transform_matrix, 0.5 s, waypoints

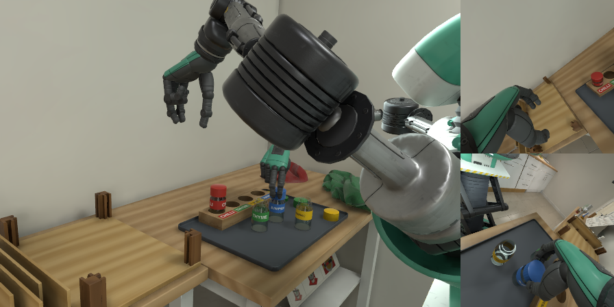R 501 -146 97, 0 -1 -100, -31 95 -1, 37, tips 14 18 124, 23 69 125, 6 70 125, -10 43 56, -22 42 51. L 513 216 338, 0 1 -100, -100 1 0, 52, tips 15 -13 125, 24 -80 125, 6 -80 125, -10 -41 66, -21 -39 59. Base. Camera 6 745 449, 59 -77 -24, -79 -62 5
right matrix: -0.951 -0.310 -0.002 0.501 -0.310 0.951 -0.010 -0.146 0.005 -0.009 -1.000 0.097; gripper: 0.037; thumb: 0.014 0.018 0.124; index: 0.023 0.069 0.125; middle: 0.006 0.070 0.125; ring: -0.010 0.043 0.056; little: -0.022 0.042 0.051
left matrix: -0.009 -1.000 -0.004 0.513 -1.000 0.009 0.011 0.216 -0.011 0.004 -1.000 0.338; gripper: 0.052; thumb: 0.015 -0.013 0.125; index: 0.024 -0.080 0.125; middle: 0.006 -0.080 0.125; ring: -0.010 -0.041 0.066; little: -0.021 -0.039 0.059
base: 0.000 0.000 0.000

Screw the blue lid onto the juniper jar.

right matrix: -0.973 0.229 -0.009 0.501 0.229 0.973 -0.001 -0.145 0.008 -0.003 -1.000 0.087; gripper: 0.022; thumb: 0.019 0.055 0.112; index: 0.021 0.053 0.120; middle: 0.006 0.054 0.119
left matrix: -0.009 -1.000 -0.005 0.514 -1.000 0.009 0.011 0.216 -0.011 0.005 -1.000 0.338; little: -0.020 -0.038 0.059
